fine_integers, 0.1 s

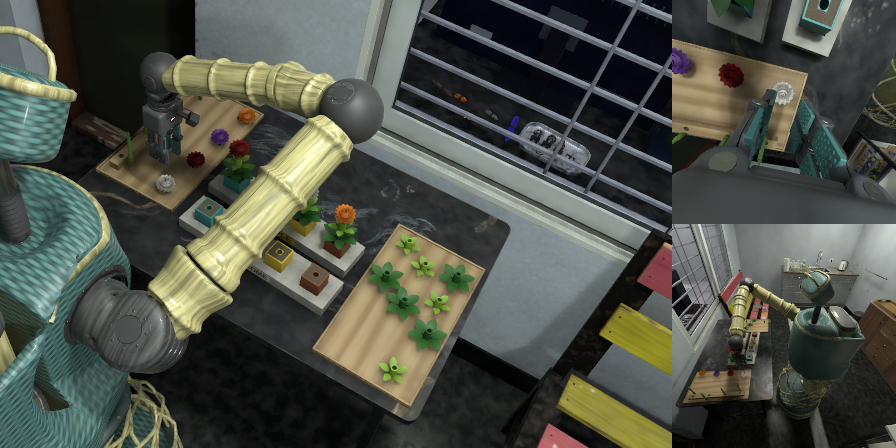R 552 112 159, 0 -1 -100, -100 5 0, 30. Base. Camera -382 -664 1428, 60 20 -77, 48 -86 15
55250,11151,15938,21645,-22682,33,3019,0,0,0

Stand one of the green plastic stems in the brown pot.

56013,15898,16382,21690,-22733,-8,3018,0,0,0
